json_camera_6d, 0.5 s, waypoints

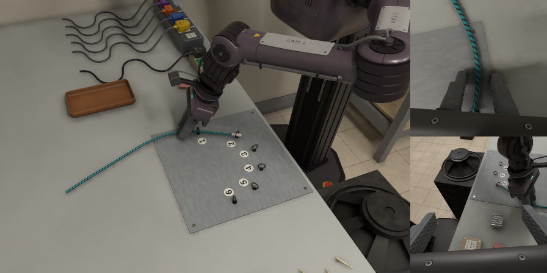R -29 -354 927, 52 85 1, -77 48 -43, 110. L -56 -21 945, -44 64 63, -7 -72 69, 32. Camera 1493, 2 -69 -73
{"right": {"position": [-0.029, -0.354, 0.927], "rotation": [0.371, -0.216, -0.903, -0.768, 0.475, -0.429], "gripper": 0.110}, "left": {"position": [-0.056, -0.021, 0.945], "rotation": [-0.896, -0.257, -0.362, -0.070, -0.723, 0.688], "gripper": 0.032}}

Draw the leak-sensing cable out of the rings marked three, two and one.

{"right": {"position": [-0.028, -0.354, 0.926], "rotation": [0.372, -0.216, -0.903, -0.768, 0.475, -0.430], "gripper": 0.110}, "left": {"position": [-0.055, -0.020, 0.946], "rotation": [-0.895, -0.258, -0.363, -0.071, -0.723, 0.687], "gripper": 0.000}}
